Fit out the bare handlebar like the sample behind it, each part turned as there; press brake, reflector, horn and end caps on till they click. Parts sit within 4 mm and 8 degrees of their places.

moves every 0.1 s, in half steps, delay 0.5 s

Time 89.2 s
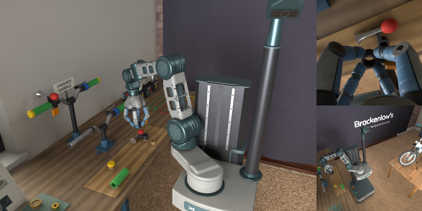C525 R474665552507599492600493499027t500477657i524500657m500522658r478500657e511576503

R505500510
R500500500
hold
hold
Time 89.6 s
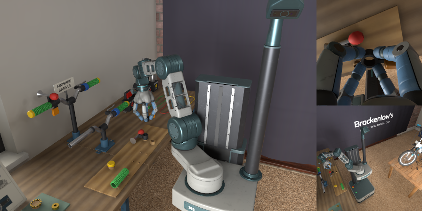C525 R483666568507599492600493499027t500477657i524500657m500523658r478500657e510580513

hold
B503500501
Ri488499495m501487494r512499495 B508500501
R501498498 B516500500
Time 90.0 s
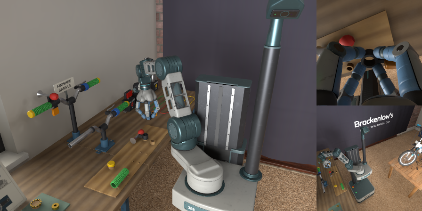C525 R484666571507599492600493499027t500477657i524500657m500522658r478500657e510580514

B525500500
B533500500
B541500500
B547500500
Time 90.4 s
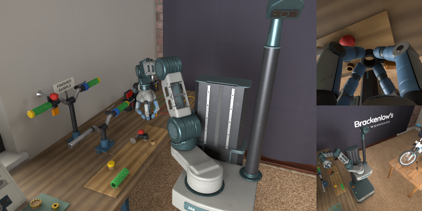C525 R483667569507599492600493499027t500477657i524500657m500522658r478500657e509580512

B553500500
B558500500
B562500500
B565500500
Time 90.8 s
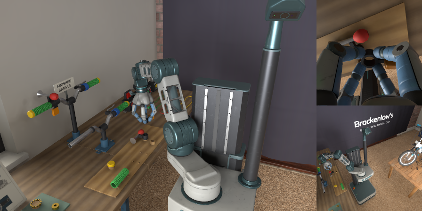C525 R476666554507599492600493499027t500477657i524500657m500522658r478500657e503580499

B567500500
B568500500
B567500499
R500500500 B566500499
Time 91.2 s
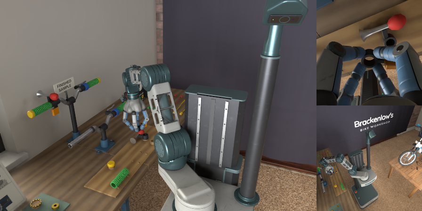C525 R465666529507599492600492499027t500477657i524500657m500522658r478500657e493580476

B564500500
B560500500
B555500500
B550500500
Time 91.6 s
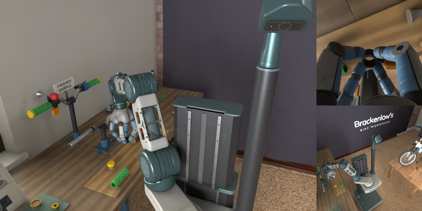C525 R453666502507599493600492499027t500477657i524500657m500522658r478500657e480580448

B544500500
Ri488499494m501487494r511499495 B537500500
B529500500
B521500500
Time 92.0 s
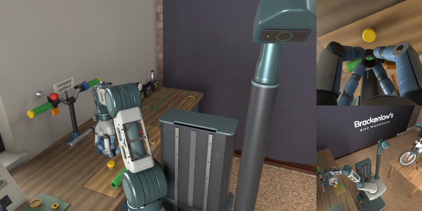C525 R443666480507599493600492499027t500477657i524500657m500522658r478500657e469580424

Ri488499495m501487494r512499495 B513500500
Ri488499495m501487494r512499495
Ri488499495m501487494r512499495
Ri488499495m501487494r512499495
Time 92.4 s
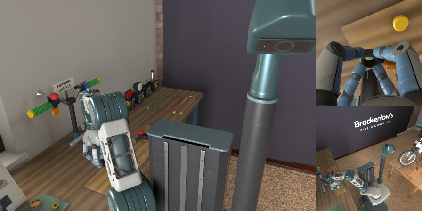C525 R436666465508599493600492499027t500477657i524500657m500522658r478500657e462580408

Ri488499495m501487494r512499495
Ri488499495m501487494r512499495
Ri488499495m501487494r512499495
Ri488499495m501487494r512499495
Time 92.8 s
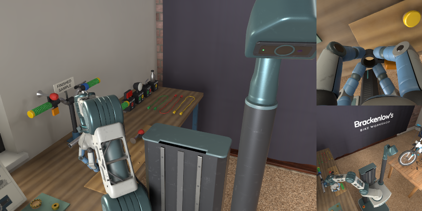C525 R435666462507599493600492499027t500477657i524500657m500522658r478500657e461580405

Ri488499495m501487494r512499495
Ri488499495m501487494r512499495
Ri488499495m501487494r512499495
Ri488499495m501487494r512499495
R498498496503492499500i488499495m501487494r512499495
R497496491507480497500i488499495m501487494r512499495
R493492486512466496500i488499495m501487494r512499495
R489490481514456493500i488499495m501487494r512499495
R488488478515452491500i488499495m501487494r512499495
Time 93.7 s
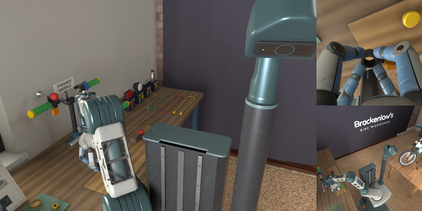C525 R435666462507599492600492499027t500477657i524500657m500522658r478500657e461580405

R485488478515450488500i488499495m501487494r512498495
R486488481513450487500i488498495m501487494r512498495
R485486483514450485500i488498495m501487494r512498495
R484486485514452483500i488498495m501487494r512498495
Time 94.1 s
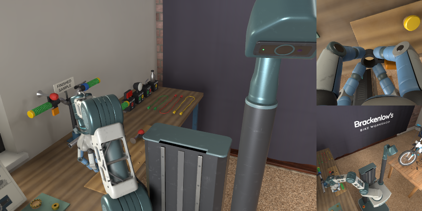C525 R434665460510599500598490516027t500477657i524500657m500522658r478500657e461577399

R483486486513452480500i488498495m501487494r512498495
R483486489511452479500i488498495m501487494r512498495e493498478
R483486489511454479500i488498495m501487494r512498495e492498483
R484488492511454476500i488498495m501487494r512498495
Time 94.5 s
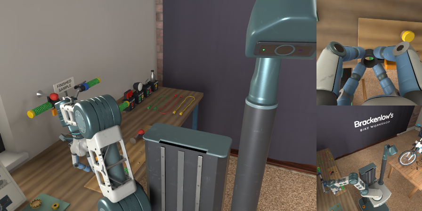C525 R432663456515598516584479549027t500477657i524500657m500522658r478500657e460575390

R480490494510454473500i488498495m501487494r512498495
R481492497510456471500i488498495m501487494r512498495
R481492500510458471500i488498495m501487494r512498495
R481494504508458469500i488498495m501487494r512498495
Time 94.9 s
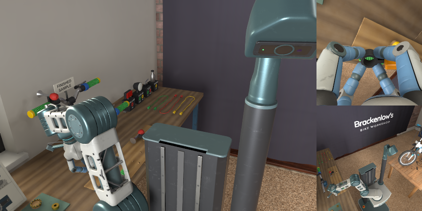C525 R428660454520593532557463573027t500477657i524500657m500522658r478500657e458574385

R480498506509458468500i488498495m501487494r512498495
R480500508507460467500i488498495m501487494r512498495
R479500510509462465500i488498495m501487494r512498495
R480500513508464462500i488498495m501487494r512498495
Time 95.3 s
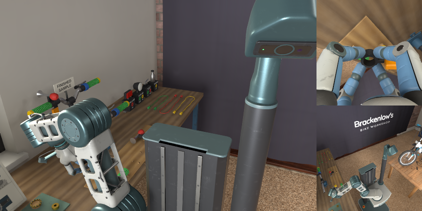C525 R424657453525585546522449583027t500477657i524500657m500522658r478500657e453574382

R480502513506464461500i488498495m501487494r511498495
R480502513506464461500i488498495m501487494r511498495
R480502513507466459500i488498495m501487494r512498495
R480502513507470457500i488498495m501487494r512498495
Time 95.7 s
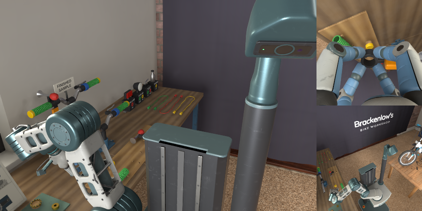C525 R419656456529574561478443579027t500477657i524500657m500522658r478500657e446576381

R480502513507470457500i488498495m501487494r512498495
R481502514505472456500i488498495m501487494r511498495
R482500512505474456500i488498495m501487494r511498495
R480502513506476454500i488498495m501487494r511498495
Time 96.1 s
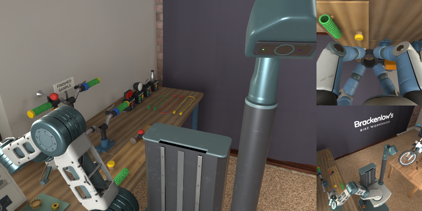C525 R416656459531564571446450568027t500477657i524500657m500522658r478500657e437579380

R480502513506476454500i488498495m501487494r512498495
R480502513506478451500i488498495m501487494r512498495
R481502514506480451500i488498495m501487494r511498495
R480502516504482450500i488498495m501487494r511498495
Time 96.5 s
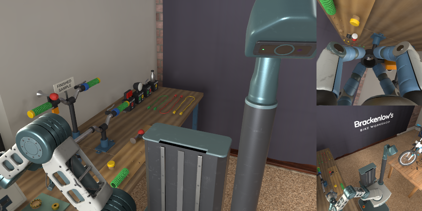C525 R412656462533550580420471552027t500477657i524500657m500522658r478500657e427585380

R480502516504486450500i488498495m501487494r511498495
R481502514506488451500i488498495m501487494r511498495
R481502511505488453500i488498495m501487494r511498495e458542499
R482502512505490456500i488498495m501487494r511498495e452538490
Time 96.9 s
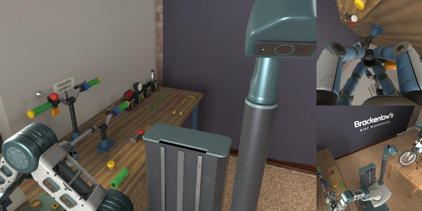C525 R407656465534534587407501536027t500477657i524500657m500522658r478500657e417593380

R483502511506492458500i488498495m501487494r511498495e451540480
R483502508505494460500i488498495m501487494r511498495e460546476
R487502508504496462500i488498495m501487494r511498495e477550477
R489502510503498466500i488498494m501487494r511498495e488548482
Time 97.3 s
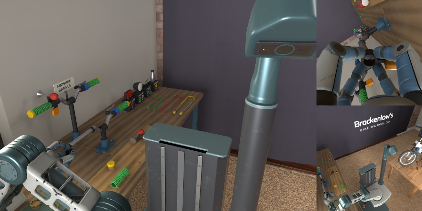C525 R402656469535517592411538526027t500477657i524500657m500522658r478500657e408602381

R494502506503498478500i488498494m501487494r511498495e494536487
Ri488498495m501487494r511498495
Ri488498495m501487494r511498495
Ri488498495m501487494r511498495
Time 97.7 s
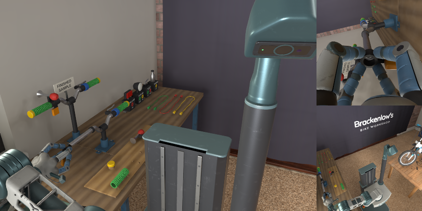C525 R399656471534505594424560524027t500477657i524500657m500522658r478500657e400612377

Ri488498495m501487494r511498495
R502498508i488498495m501487494r511498495
R506498520500498500500i488498495m501487494r511498495
R508500524i488498495m501487494r511498495e511502509
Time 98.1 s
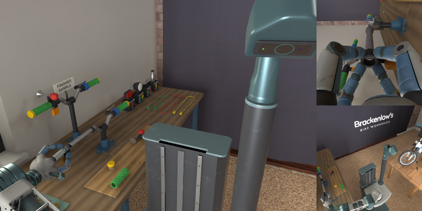C525 R398656472533499594433570524027t500477657i524500657m500522658r478500657e399616375

R510500521500498500500i488498495m501487494r511498495
R506500516i488498495m501487494r511498495
R508500517i488498495m501487494r511498495
R507500512i488498495m502487494r511498495
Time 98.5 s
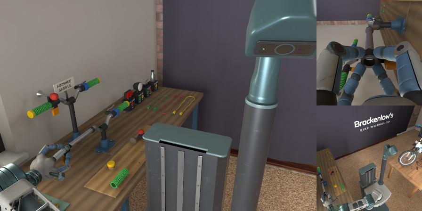C525 R398656473533499594432570524027t500477657i524500657m500522658r478500657e400616376

Ri488498495m502487494r511498495
Ri488498495m502487494r511498495
Ri488498495m502487494r511498495
Ri488498495m502487494r511498495
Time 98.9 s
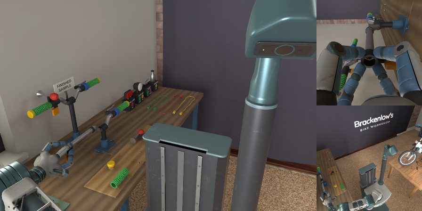C525 R400656478532499595432570523027t500477657i524500657m500522658r478500657e402617378

R504500512i488498495m502487494r511498495
R512500529i488498495m502487494r511498495
R523500549i488498495m502487494r511498495
R528500559i488498495m502487494r511498495
R526500555500496500500i488498495m502487494r511498495
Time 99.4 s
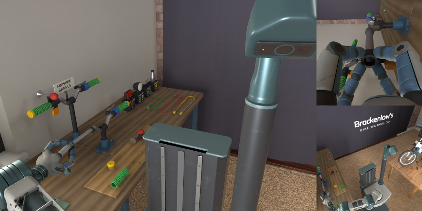C525 R401656479532499595432570523027t500477657i524500657m500522658r478500657e402616379

R521498540500490500500i488498495m502487494r511498495
R515498522500482500500i488498495m502487494r511498495
R511500509500476500500i488498495m502487494r511498495
R508500503500474500500i488498495m502487494r511498495
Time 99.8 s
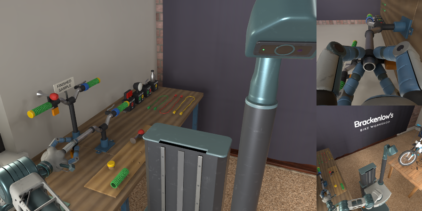C525 R405656488532499595432570523027t500477657i524500657m500522658r478500657e405617386

R508500503500474500500t500506498i488498495m502487494r512498495
R507500504500476500500i489498496m502487494r512498495
R507500504500476500500i489498496m501486494r513498494
R508500505497474501500i489498496m501486493r513498494
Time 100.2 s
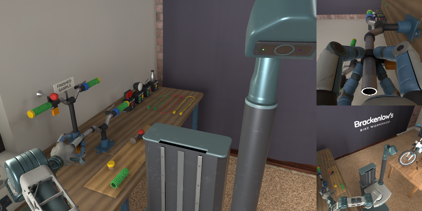C525 R408656494520499598430570515027t500477657i524500657m500523658r478500657e410612390

R507500507497474501500i489498496m501485493r514498494
R509500508500474500500i490498496m501485493r514498493
R508500510500474500500i490498496m501485492r515498493
R508500513500486500500i490498497m501484492r515498493
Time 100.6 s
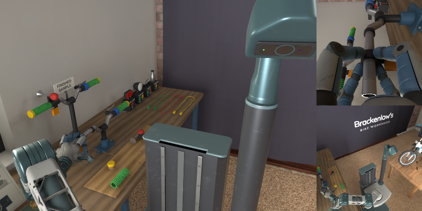C525 R408656494503499600429570503027t500477657i523500656m500523658r477500658e416606392

R506500516500504500500i491498497m501484492r515498492
R507500522500512500500i491498497m501484492r515498492
R512500532500512500500i491498497m501484492r515498492
R519500544i491498497m501484492r515498493
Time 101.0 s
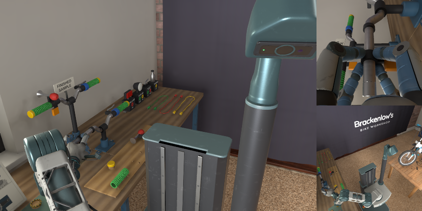C525 R409656494483500599429570488028t500477656i523500656m500524658r476500659e423600396

R524500551i491498497r515498493
R525500552i491498497r515498493
R523500549i491498497r515498493
R518500538i491498497r515498493
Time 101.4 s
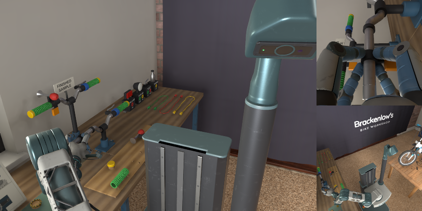C525 R410656497490500600429570493028t500477657i523500656m500524658r476500658e422601396

R513500528i491498497r515498493
R508500517i491498497r515498493
Ri492498497r515498493
Ri492498497r515498493
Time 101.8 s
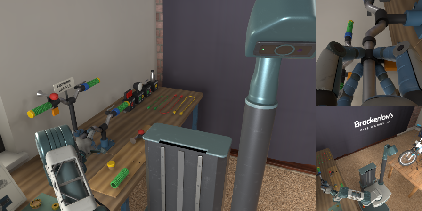C525 R414656507491500600429570494028t500477657i523500656m500524658r476500658e427602403

Ri492498497r515498492
Ri491498497m500483492r517498492
Rt500512495i482499493m500474486r525499487
R505500510t500517492i475499488m500467480r532499481
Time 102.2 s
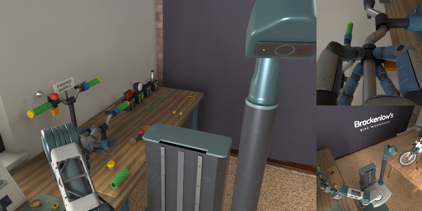C525 R415656508491500600429570493028t500477657i523500656m500524658r476500658e428602405

R508500517i475499488r532499481
R512500525i475499487r532499481
R515500529i475499487r532499480
R516500537t500518491i473500485m500469482r530500482
R518500538
R516500537
R516500537500502500500
hold
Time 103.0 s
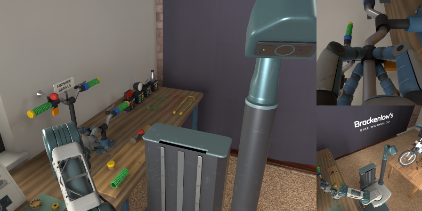C525 R416656509490500600429570493027t500478656i522500656m500523658r477500658e429602406

hold
R514500526
R507500514
R504500505
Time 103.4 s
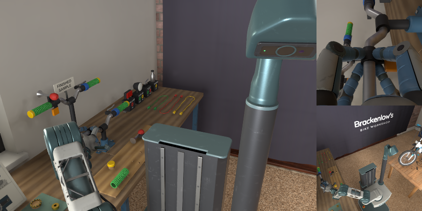C525 R416656510490500600429570493027t500478655i522500655m500524658r476500658e430602407

R501500498
R498500492
R497500486
R494500484
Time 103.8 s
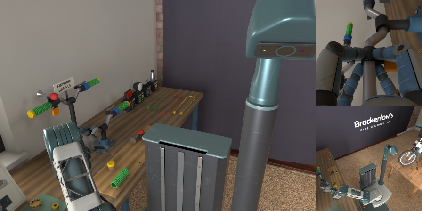C525 R416656510491500600429570494026t500478655i522500655m500524658r477500658e429602406

R495500490
R495500490500498500500
R493500488
R493500488t500516492i476500487m500475485r524500486
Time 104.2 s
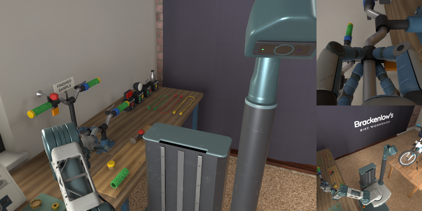C525 R416656509492500600428570494025t500478656i522500656m500522657r478500657e428602405

Rt500507497i489500495m500488495r511500495
Rt500499500i501500500m500501500r499500500
R493500488t500498500i502500500m500503500r497500500
Rt500496500i504500500m500504500r496500500
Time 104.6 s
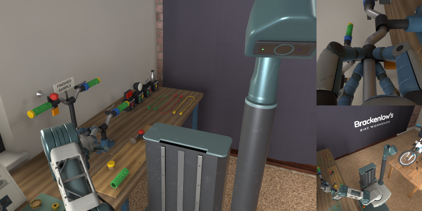C525 R416656509492500600428570494023t500478656i522500656m500520657r480500656e428602405

Rt500493500i506500500m500509500r491500500
R502500501t500492500i507500500
R502500501t500495501
R503500502t500499501i502500501r497500501
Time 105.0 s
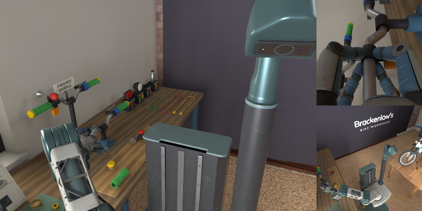C525 R415656508491500600428570494026t500476656i524500657m500522657r478500657e428601404

hold
hold
hold
R488500475t500498500i502500500m500503500r498500500
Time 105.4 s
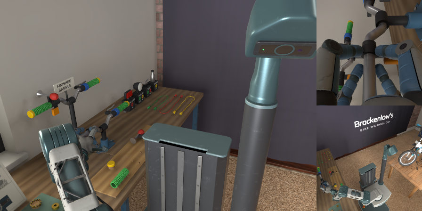C525 R414656507490500600429570493042t500469656i531500657m500530657r470500657e428601404

R475500448t500494500i506500500m500506500r494500500
R462498420
R459500409
R456500402
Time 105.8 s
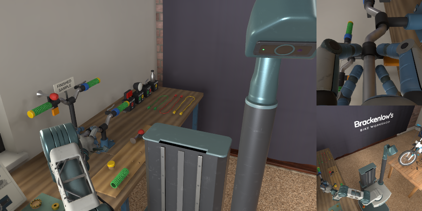C525 R415656507491500600429570493043t500469657i532500658m500531657r468500658e428601404

R459498402498502499500t500499500m500501500
R476494413492502495500m500501500
R497492428482500488500
R512490448469496482500
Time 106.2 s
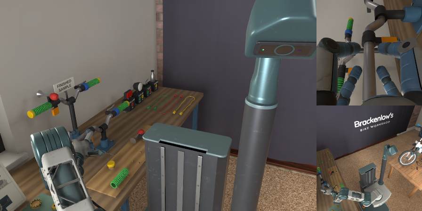C525 R409656495490500600429570493054t500463657i537500658m500536657r463500658e420601393

R522490462458494477500
R530490469452490475500
R532490469452488475500
R532488469452484475500
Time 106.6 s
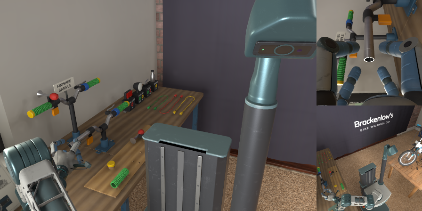C525 R402656475490505599431571490056t500462657i538500658m500538658r462500658e417596377

R531488470450482477500
R535488473451480480500
R535488473451480480500
R533488471453478481500
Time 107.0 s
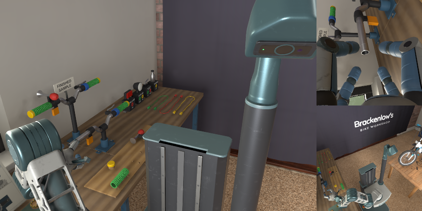C525 R407655467489536593444575465057t500462657i538500658m500538658r462500658e438576368

R534488474452478483500
R535488475452476485500
R535488475452476485500
R535488475453474488500
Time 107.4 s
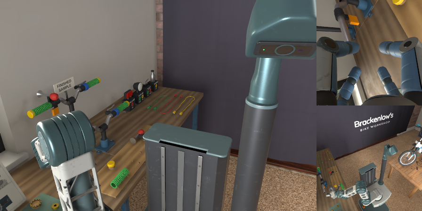C525 R415653460487567573461565434057t500462657i538500658m500538658r462500658e456571361

R534490474452474490500
R537490476452474490500
R535492475454474494500
R530494479459478497500
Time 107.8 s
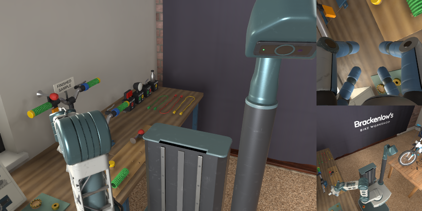C525 R422652453487589544481542411057t500462657i538500658m500538658r462500658e461571364

R527494484468482498500
R517496492482490498500
R507500497493496500500
hold
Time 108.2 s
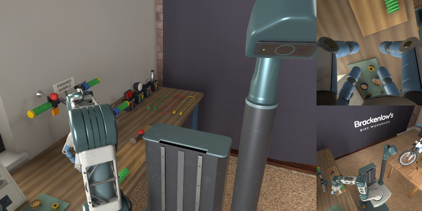C525 R429650447490599509501510400057t500462657i538500658m500538658r462500658e463572377

hold
hold
hold
B498500500
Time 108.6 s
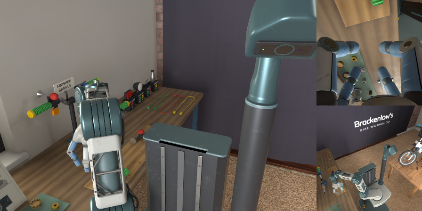C525 R433649443491599490511491401057t500462657i538500658m500538658r462500658e465573385

B492500500
B483500500
B474500501
B466500501
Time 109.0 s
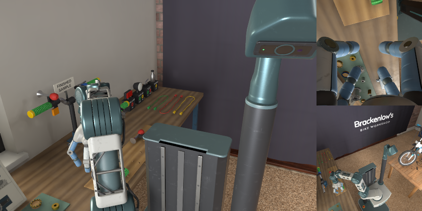C525 R433649443491599489512490401057t500462657i538500658m500538658r462500658e465573385

B459500501
B452500501
B446500501
B441500501
